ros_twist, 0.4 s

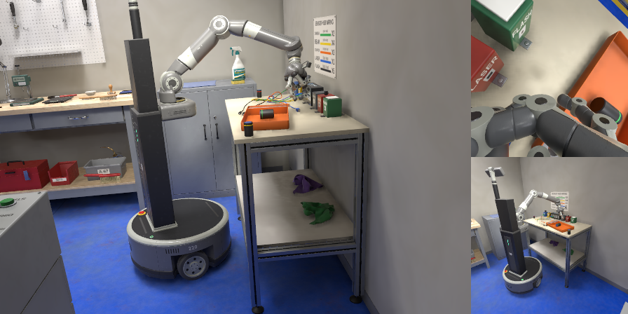R 592 -420 946, -18 -46 -87, -95 -15 28, 15, tips 0 -16 165, 30 -53 61, 0 23 178, -30 -54 60. Base. Camera -406 -2128 1274, 33 89 -30, 93 -37 -8

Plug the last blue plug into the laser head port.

twist: {linear: {x: 0.075, y: 0.184, z: 0.040}, angular: {x: -0.35, y: -0.04, z: -0.70}}
gripper: {position: 0.016}
thumb: {thumb_x: 0.000, thumb_y: -0.002, thumb_z: 0.006}
index: {index_x: 0.000, index_y: 0.000, index_z: 0.000}
middle: {middle_x: 0.000, middle_y: 0.000, middle_z: 0.000}
ring: {ring_x: 0.000, ring_y: 0.000, ring_z: 0.000}
cmd_vel: {linear: {x: 0.000, y: 0.000}, angular: {z: 0.000}}
